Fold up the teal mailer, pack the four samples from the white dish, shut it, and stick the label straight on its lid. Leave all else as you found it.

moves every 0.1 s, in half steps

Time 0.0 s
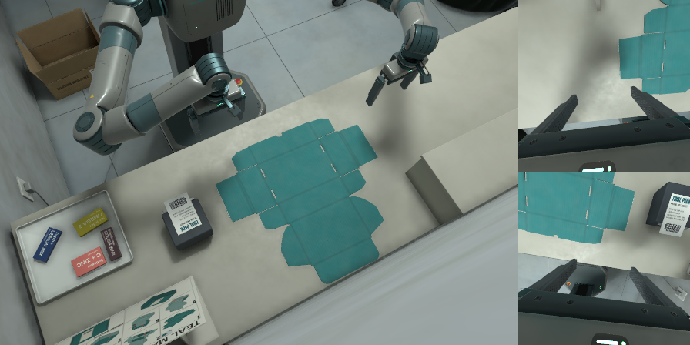C568 R482764389500600500412500452128e408730366 L617773426500600500412500452128e623740504

R497498500 L497498500
R499494502 L497494500
R499486502e503490500 L497484500e498490493
R499472502e503476500 L499470502e500472497
R498456503e500462500 L498454503e498458496
R496442502e502450501 L498442503e498448496
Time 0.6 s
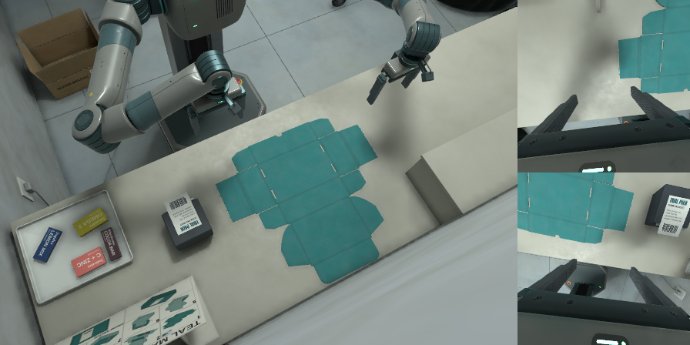C568 R483761389500600500412500452128e408726366 L618770426500600500412500452128e623737504

R496432502e503440500 L496432502e499442492
R497442500e503448500 L497440500e498448493
R499446502e503450500 L497444500e498448493
R499448502e503450500 L497446500e498450493
R499440502e502444501 L497440500e498442496
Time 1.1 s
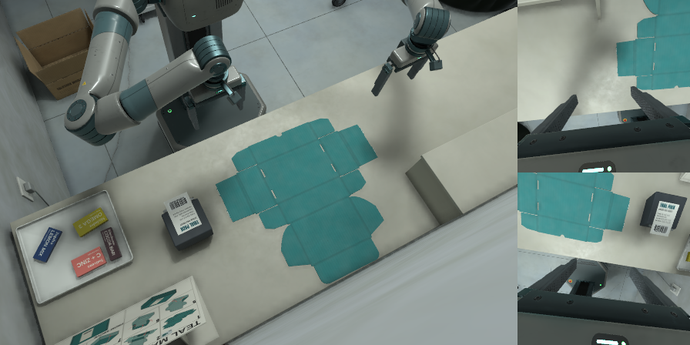C568 R483748389500600500412500452128e408714366 L617757426500600500412500452128e623725503

R496440502e500446500 L498440503e498444496
R496442502e500446500 L498442503e498444496
R497442500e500446500 L498442503e498444496
R499444502e500446500 L497442500e498446493
R499442502e503446500 L497440500e498444493
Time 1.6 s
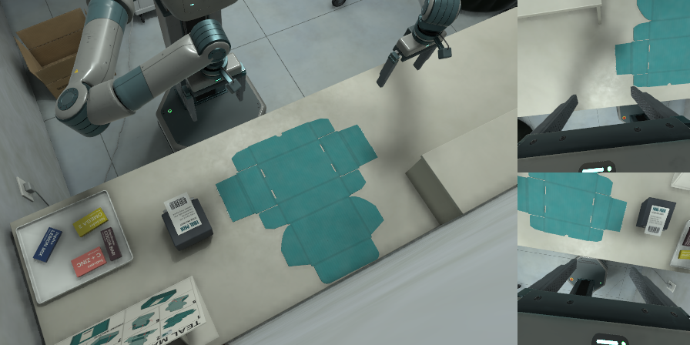C568 R482736389500600500412500452128e408702366 L617745426500600500412500452128e623713504

R499442502e503446500 L497440500e498444493
R496442502e500446500 L499442502e498444496
R496450502e500450500 L499448502e498446499
R496462502e498462499 L498462503e500458500
L496478502
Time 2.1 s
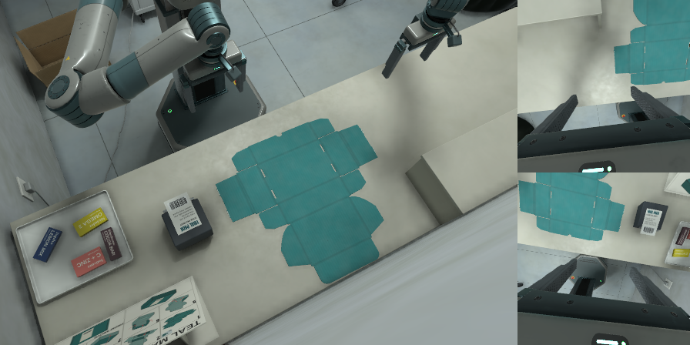C568 R482725389500600500412500452128e408691366 L618734426500600500412500452128e623701504

hold
hold
hold
B506506497
B516517493
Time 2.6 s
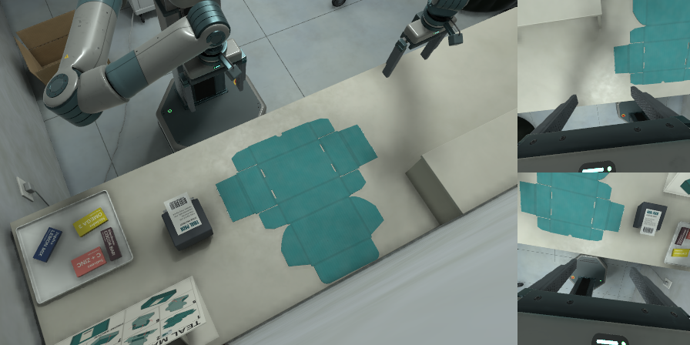C568 R483724389500600500412500453128e410690366 L618732425500600500412500453128e626700501

B528528488
B535535485
B536537484
B531532486
B521522490
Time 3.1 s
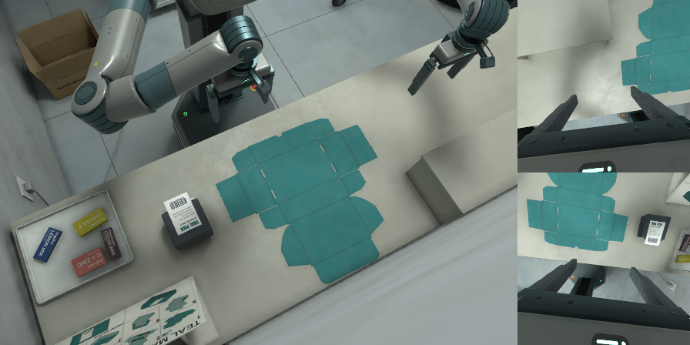C568 R500725380499600501410499457128e423690362 L637735410499600501410500457128e645700488

B509509495
hold
hold
hold
hold
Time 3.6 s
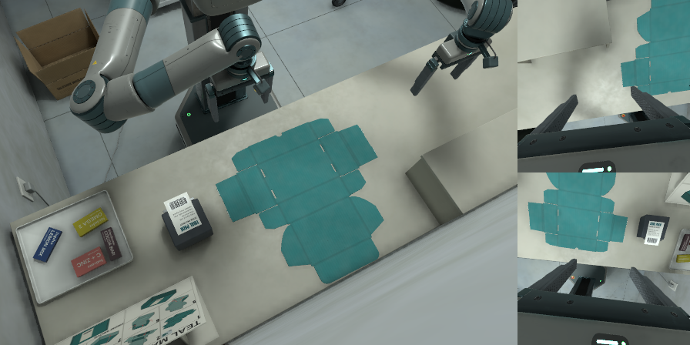C568 R498724381500600500409500458128e424689362 L636732409500600500409500458128e647700486

hold
hold
hold
hold
hold
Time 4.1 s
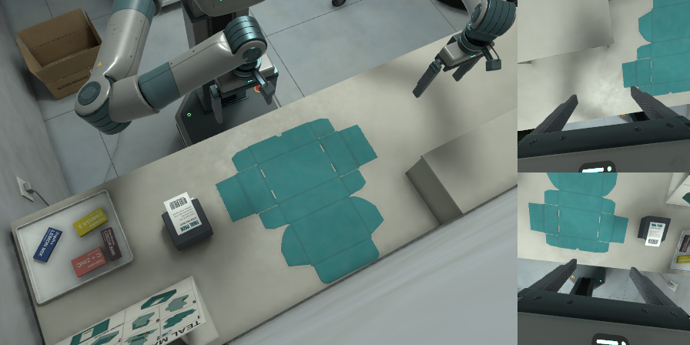C568 R500724380500600500410500457128e425690362 L637733409500600500409500458128e648700486

hold
hold
hold
E492505
E476516
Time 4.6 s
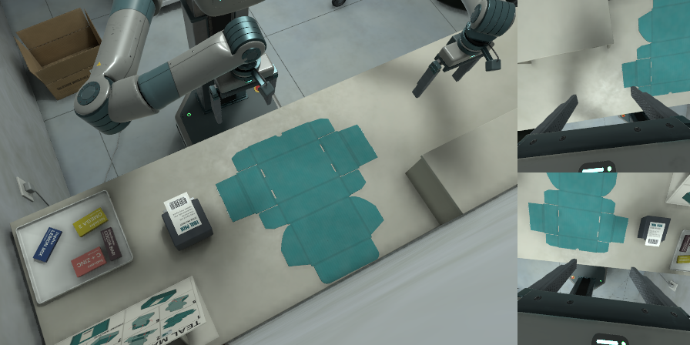C568 R500724380500600500409500457128e424690362 L637733409500600500409500458128e647700486

E462526
E463525
hold
hold
hold
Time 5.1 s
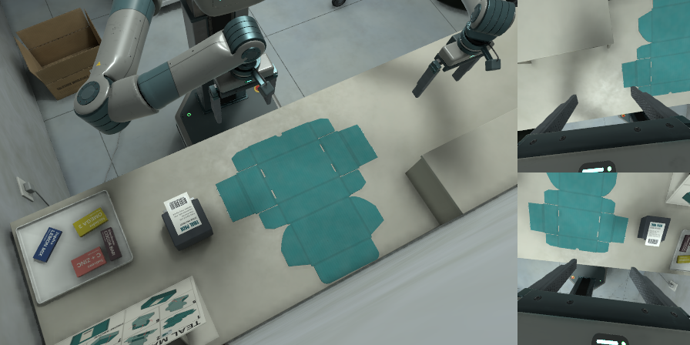C568 R500724380500600500409500457128e424690362 L637733409500600500409500458128e647700486

hold
hold
hold
R496500503504504500460e491498500 L495500502499500502460
R490508511531530495460e453484507 L480506504501502512460e501496498
R487514518560558490460e416496514 L463516505502502525460e502498505
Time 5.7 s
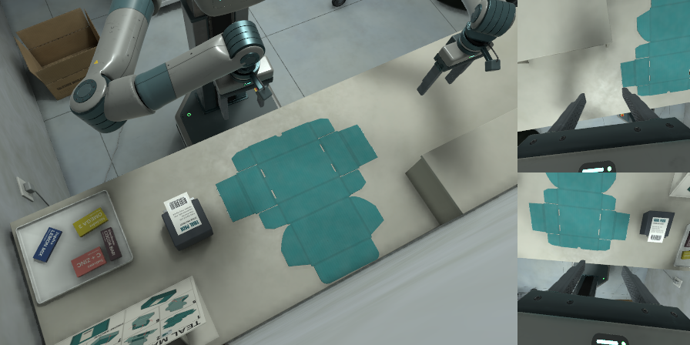C568 R500725381501600509406504465088e423689362 L636734409496600500409497458075e647700486

R487518518578578488460e403524519 L450524503504502535460e502496505
R490516511582584490460 L446530497505500537460e500500500
R497516505587586494460 L448534493508496539460e498500495
R503514499590588496460 L450534490508494539467e496500485
R507514494593588499486 L452534489511490538500
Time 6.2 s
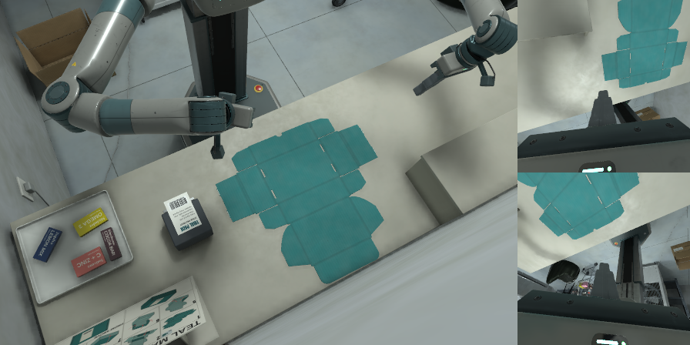C568 R499729383528577557406510532000e403698366 L626741408469595505414475456000e648700487

R509512486590586502500 L452534484512488536500
R511512481588582506500 L453534483513484535500
R514510474587578507500 L456536477514484531500
R518512466590578511500 L461536475517482525500
R521514459593578513500 L463538472517480521500
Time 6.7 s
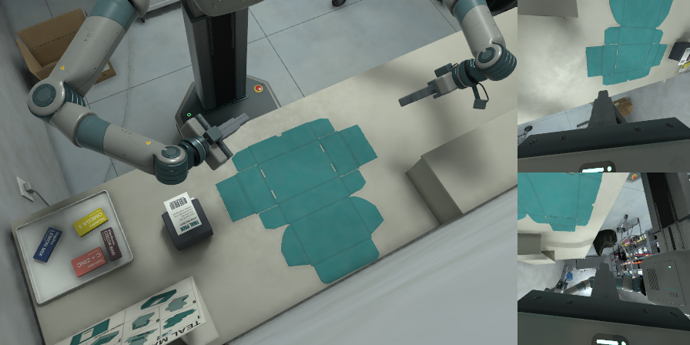C568 R503731378564537568440468574000e388712375 L617749403448585510427462443000e645706481

R523518451596578516500 L465538471519480516500
R523522445598576517500 L470538469517480510500
R525524441598572517500 L475538468517482506500
R528528440596570516500 L478538468516482503500
R530532437598568517500 L480540467516482499500
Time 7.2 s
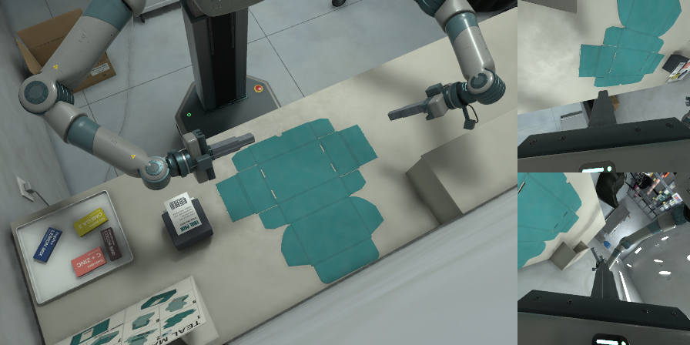C568 R508737365592507539484415551000e376720384 L611757396441579513439466429000e641711473

R529538432602568519500 L483542466514484493500
R528542429602566517500 L485544466514486489500
R528546431601564516500 L487544467511488485500
R526550430601564516500 L489546466509490480500
R524556430603566515500 L492546465508492477500
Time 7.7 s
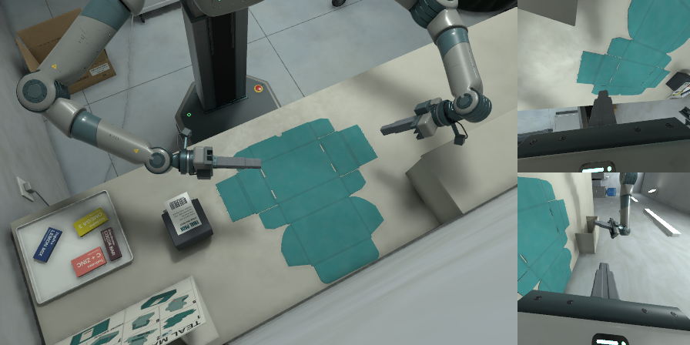C568 R514747350600506496505402480000e372724389 L608767388447583515443478421000e635713464

R521558431602566514500 L494546466506496474500e471494453
R519562436600564513500 L495548467503500470500
R516566437599564515500e539506472 L497550468499504469500
R512574442600566518500e553502463 L498550471495508467500
R509582447597566523500e565500455 L500550471493514468500
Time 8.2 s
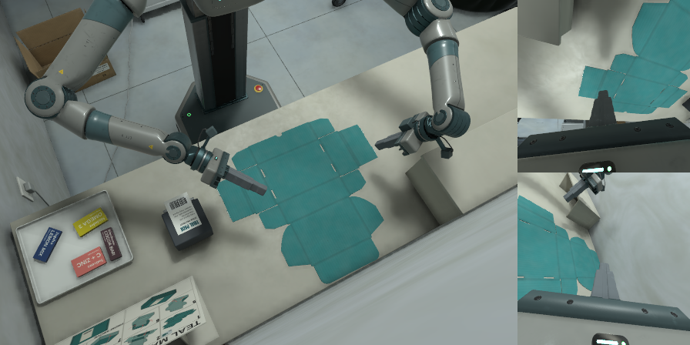C568 R517761335588532464488441420000e377725386 L607778381466592517439492421000e630713456

R504586453593566528500e580494447 L502550472491518467500
R500588458589568532500 L502548477488522470500
R494590466586568538500 L501546478487526472500
R488590474584570543500 L501544483485528475500
R483586483582570547500 L500542485483532479500
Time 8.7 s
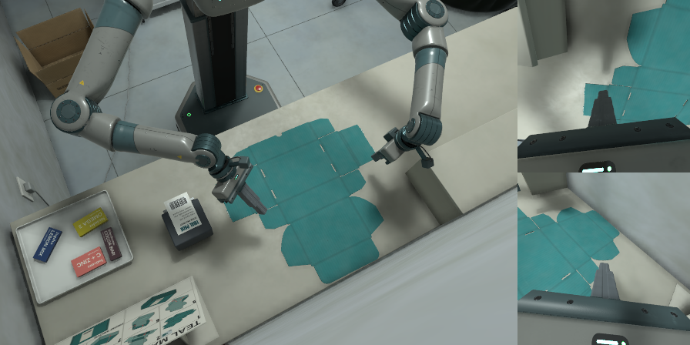C568 R516780327554575463452491413000e395724375 L607788376488598513425500434000e627714452

R478582490581574553500e655482442 L499538488483532483500
R474576499579578557500e667482450 L499536488483534485500
R471566506571580560500e672484461 L495536491482534487500
R471554511562574556500 L494532493483534490500e501528512
R480532510541552541500 L495520496487524494500e501524512
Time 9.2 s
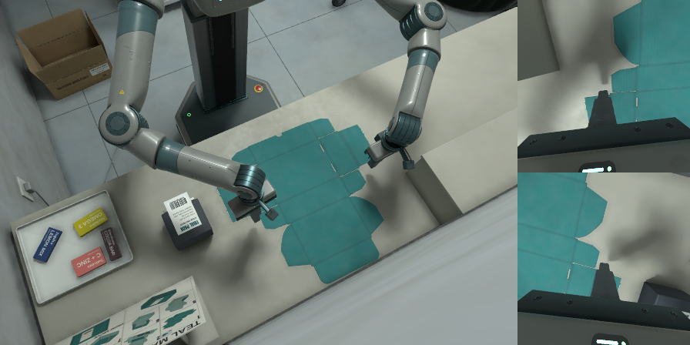C568 R511796326506600495413503451000e426722366 L607796373500600502411501454000e627717454

R488514508 Le498514504
hold
R495498502 L497498503
R497498501500500500500
hold
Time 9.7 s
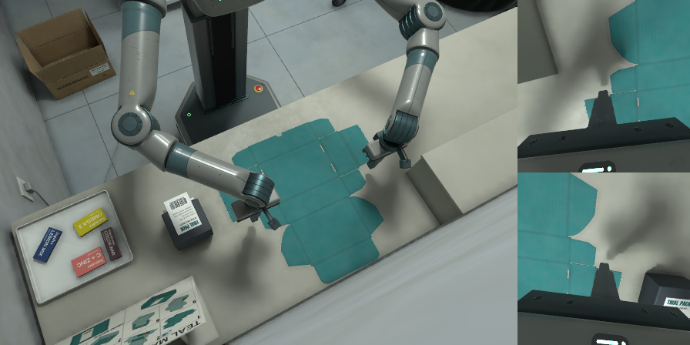C568 R510797327500600500410500457000e434721365 L607797373500600500410500457000e628719455

hold
hold
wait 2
R496496503 L498494504
hold
hold
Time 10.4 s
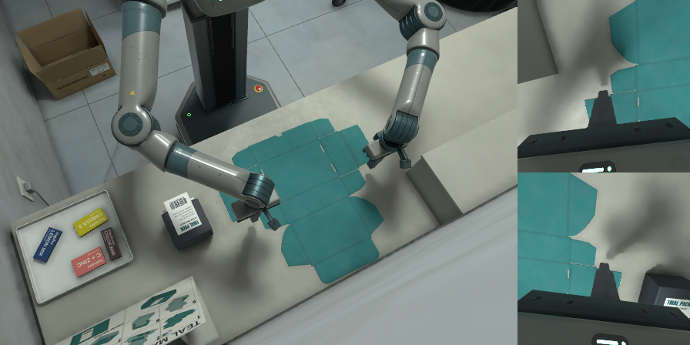C568 R510797327500600500410500457000e434721365 L607797373500600500410500457000e628719456

R498498504
hold
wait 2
R506530505 L494530499
R513560506 L491562496
R516574508 L487576494
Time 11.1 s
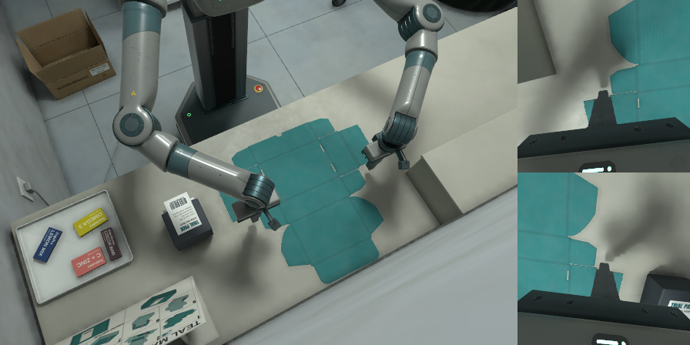C568 R511801328500600500410500457000e435724366 L606801373500600500410500457000e627721455

R513562506 L489564495
R512536508498500499500 L487536494
R513516510 L484516497
R509500509 L487500499
R508494506 L490492498
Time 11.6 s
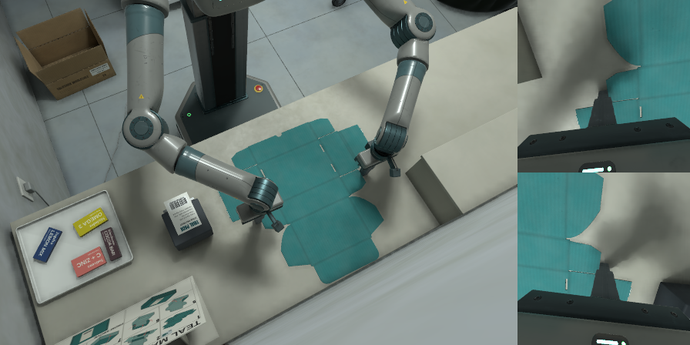C568 R514809329500600500410500457000e438728367 L604809371500600500410500457000e623726453

R506480505 L492480498
R510464507 L488464497
R515452509 L483452494
R520450514 L477448492
R526452514 L474452490e493476481
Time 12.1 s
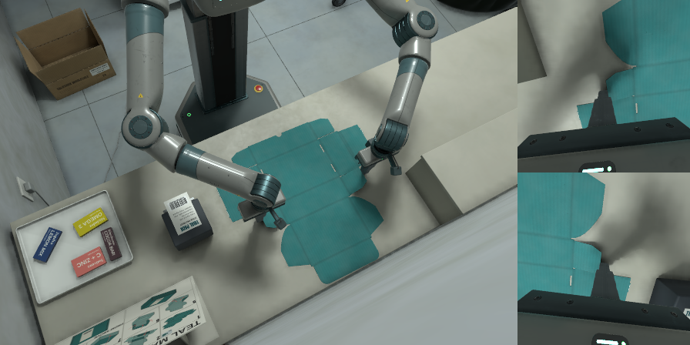C568 R515802329499600499409499457000e439725366 L602802371501600500410502457000e624722452

R526458514 L472458489497502505500
R510476507505498489500e493490497 L490478498495502511500
R488498497508500482500 L510500507492502518500
R474522490512500475500 L525522514489500524500
R472534489513500473500 L528534515487500527500
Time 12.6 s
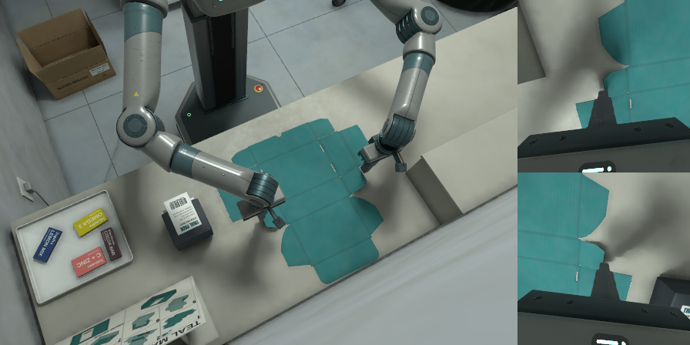C568 R515800329507600503410507457000e435724366 L602800370493600497410493458000e627722455

R482544496513500471500 L516544512487498529500
R494546499513500473500 L504548506485500528500
R505534504509500480500 L492534498489500519500
R514514509506500487500 L483514494492500512500
R521488512507500481500 L477486492492500518500
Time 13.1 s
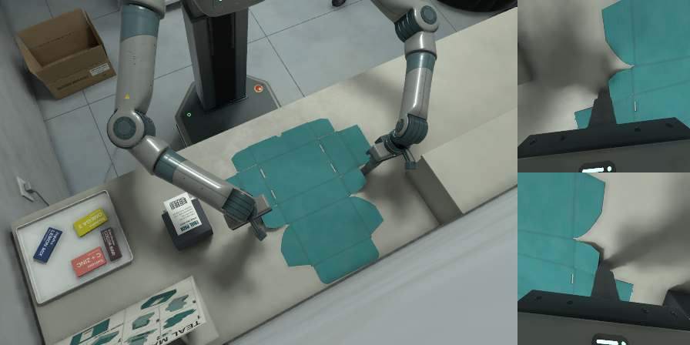C568 R514808329523597511413526458000e428731369 L603808371477597489413474459000e629729463

R524470515511500472500 L474468490487500527500
R535458519513500468500 L463458485486500531500
R547458526511500476500 L452458480489500524500
R562462533504500491500 L436462472496500509500e486492474
R570466535497500505500e554482488 L431466468503500495500
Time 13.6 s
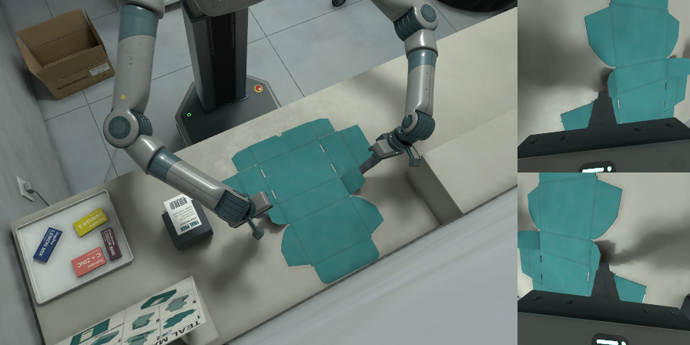C568 R523800333538591518418542461000e428732369 L595800367462591482418458461000e629729462

R574474536492500516500 L425474467508500484500
R574488539490500522500 L423488466510500478500
R573512538490500522500 L424512469510500478500
R567534536492500518500 L430534470508500482500
R552550526 L445548477
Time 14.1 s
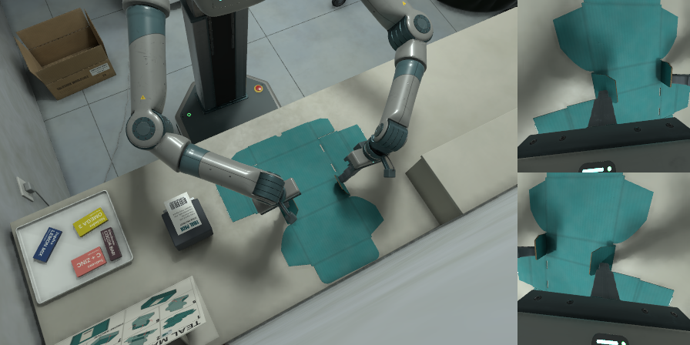C568 R537800339526596512413528459000e442730368 L581800360474596488413471459000e621727451

R534546518497500507500 L465546486503500493500
R505494504494500508500 L493494501502500490500
R480434495491500514500e508454484 L516434512505500485500
R456392491489500519500e492428474 L536392528507500479500
R440388496489500524500 L541390544511500476500
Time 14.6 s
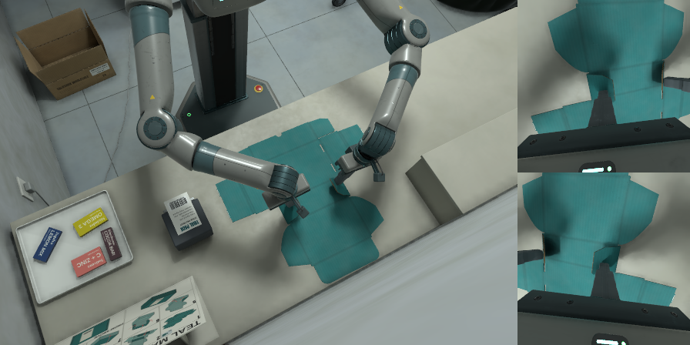C568 R538797340517598507411519458000e447726367 L580797360483598491411481458000e618724447

R417418517490500522500 L538420575512500479500e538442518
R400452540493500519500 L534452602510500483500e552462544
R383482558495500515500 L530480629509500485500
R378494569496500514500 L524494639508500488500
R380506579497500512500 L515506644507500490500
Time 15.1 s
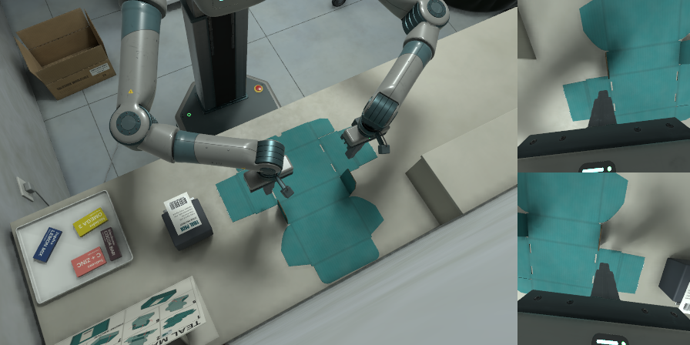C568 R518786347505600501410505457000e431719364 L587786380496600497410496457000e630715457

R386518584498500510500 L507518642505500494500
R394530590e407514519 L497530640504500495500
R401540595 L490540636
R405546599 L483546636e535522582
R412546598 L480544628e529520575
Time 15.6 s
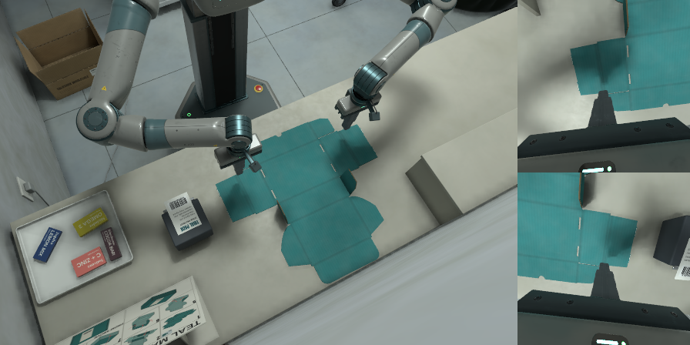C568 R496792366501600499410500457000e410722369 L586792409500600499410500457000e640719475

R438532571 L484530592
L490516550
hold
hold
hold
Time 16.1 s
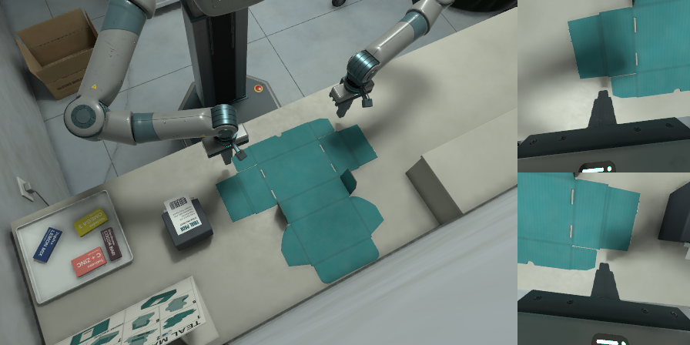C568 R488797374500600500410500457000e403725372 L585797420500600500410500457000e642721482

hold
R503530504 L494530499
R507562503 L489562495
R509576504 L487578494
R509564504 L489564495
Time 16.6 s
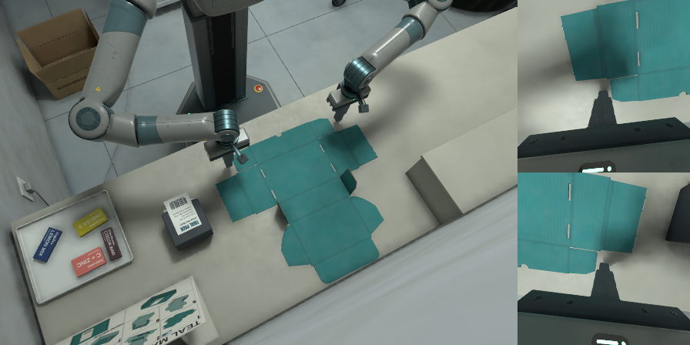C568 R489805374500600500410500457000e405729373 L583804419500600500410500457000e641725481

R513536506 L486538496
R514516509 L484516497500500500500
R512500508 L486500496
R506496505 L490494498
R506482505 L493482497
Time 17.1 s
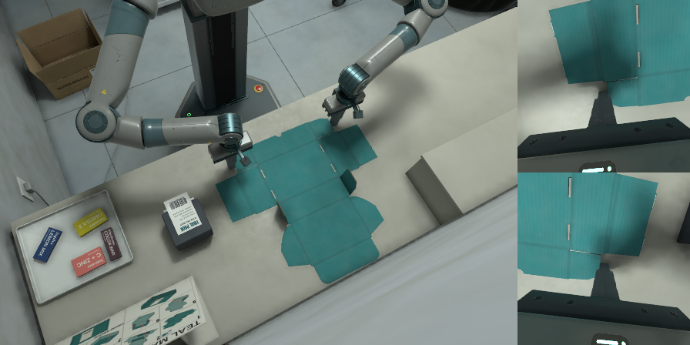C568 R491809375500600500410500457000e407732373 L581809418500600501410501457000e639728479

R510466507 L491466496
R515454509e517478488 L485454493
R519450511 L479450493
R525452514 L474452490
R526458516 L472458489498502504500
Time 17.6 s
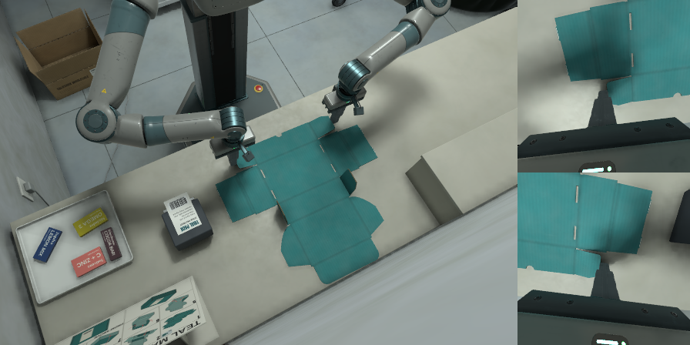C568 R493801376499600499410499457000e409728371 L580801417501600501410501457000e639725477

R510476507505498489500 L490476498495502511500
R488500497508498482500 L510500507492500518500
R474524490512500475500 L525522514488500525500
R471534491513500473500 L526534516487500527500
R483544494513500471500 L515544511485500528500
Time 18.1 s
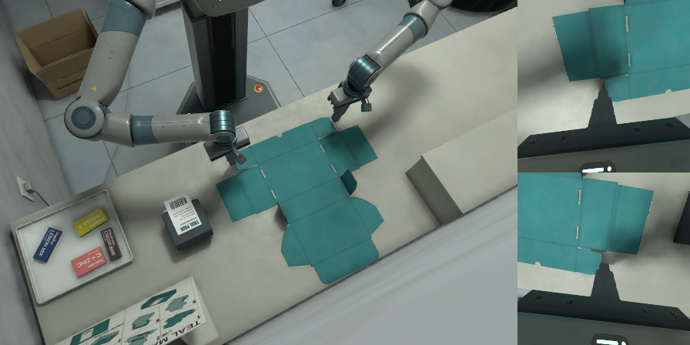C568 R492801375510599505410512457000e400728374 L581801418489599496410488458000e642725486

R494548499513500473500 L505548504486500526500e513518566
R505536503509500480500 L493536497489500519500
R515514507506500487500 L485514493494500513500
R519488511508500482500 L477488492492500518500
R525468514513500473500 L474468490487500527500
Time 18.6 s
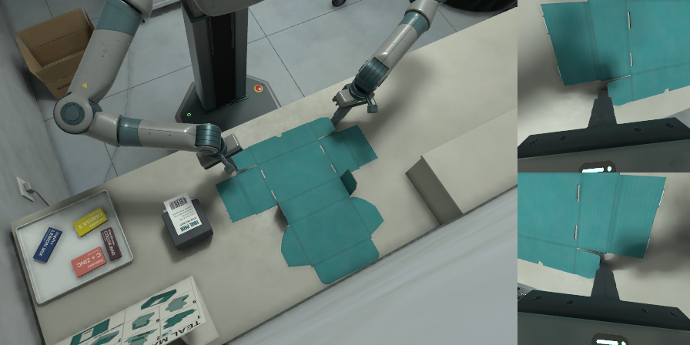C568 R492808376524596512413527458000e392731379 L580807418475596489413473459000e644728495

R533458520514500469500 L465458486484498530500
R547456526509500476500 L452458480487500523500
R562462533504500491500 L438462473495500511500
R568468534498500504500e568504468 L429466467502500496500
R574476535493500515500 L426474464507500485500
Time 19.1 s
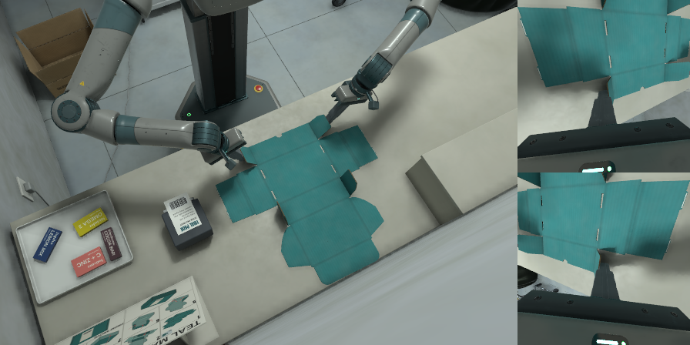C568 R502799380536591518418540461000e393731378 L571799413463591483418459461000e644728495

R575490537490500522500 L421488466510500478500
R574512539488500521500 L425512467510500478500e446514378
R567534536490500517500 L429534472509500480500
R551548528493500510500 L447550477
R533546520497500507500 L462546487503500493500
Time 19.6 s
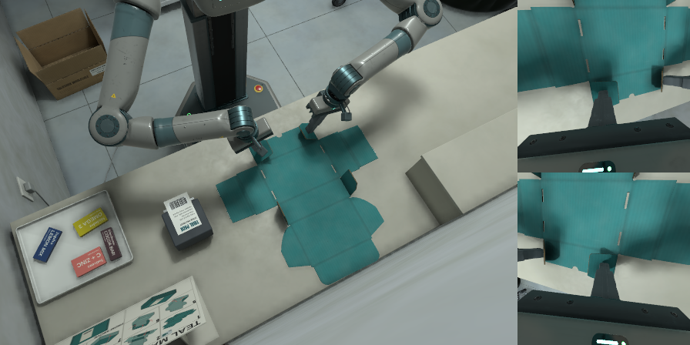C568 R516803387524596512413527458000e416735372 L556803406476596489413474459000e634732472

R506500505497500507500 L491500500503500493500
R485444495494500513500 L514444509504500486500
R470402484490500517500 L532402517507500481500
R464392477486500520540e521424468 L536396521508500477540
R474410461479500517540e524430472 L532418526505500476540
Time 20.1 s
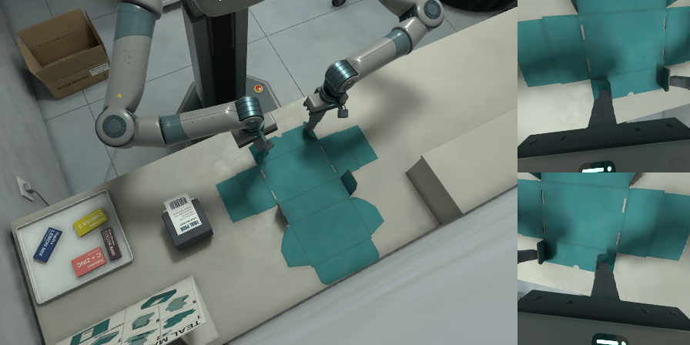C568 R514794386515599506411516457009e421730369 L558794407485599493411484458009e633726467

R485432447472502513540 L526444530497500472540
R500454434465502508513 L518472533491500472513
R509468429463502505500 L512488532488498473500
R509480447471502502500 L507496523491498481500
R503490470 L502498514
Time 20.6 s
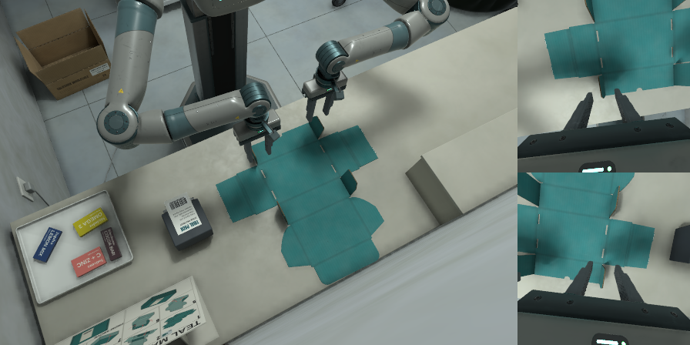C568 R514784373509598484410501457052e425721365 L562787413504599488410499457052e633721463

R500496491
hold
R499498502
hold
L500512500494500495500
L500532496483502490500e493520501
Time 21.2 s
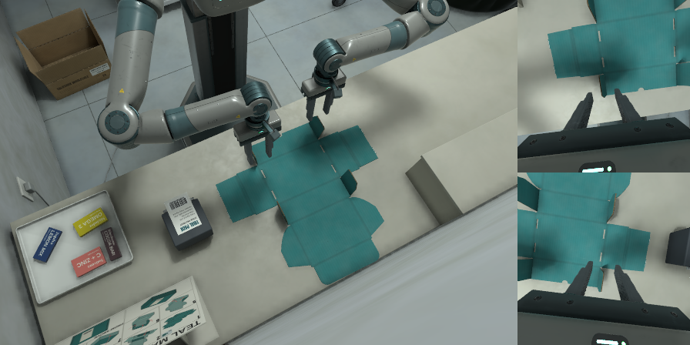C568 R514783372509598481410500457052e426720365 L563787413506599487410500457052e633721463

L497554492475502486500e491536505
L497562488476502489500
L494554489
L497532492493500497500
L497514496
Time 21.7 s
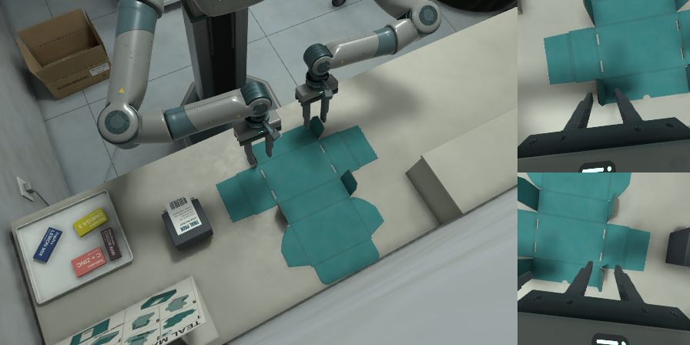C568 R514783372509598481410500457052e426720365 L562798411512596475409501458052e630728464

hold
hold
hold
L499498502500500500460
L499498502500500500460
